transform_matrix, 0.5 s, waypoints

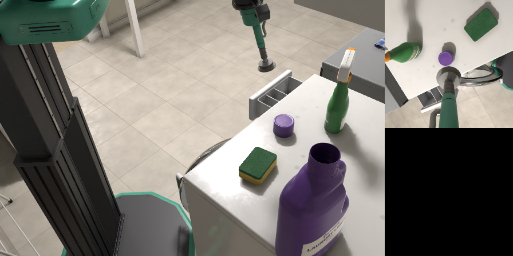R 523 -18 1088, 24 -1 -97, -92 -32 -22, 40. Camera 419 -819 1648, -9 73 -68, 100 3 -9
matrix: 0.311 -0.921 0.235 0.523 -0.946 -0.323 -0.014 -0.018 0.089 -0.218 -0.972 1.088; gripper: 0.040

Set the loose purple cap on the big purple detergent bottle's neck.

matrix: 0.679 -0.685 0.263 0.568 -0.710 -0.704 -0.001 0.000 0.186 -0.186 -0.965 0.937
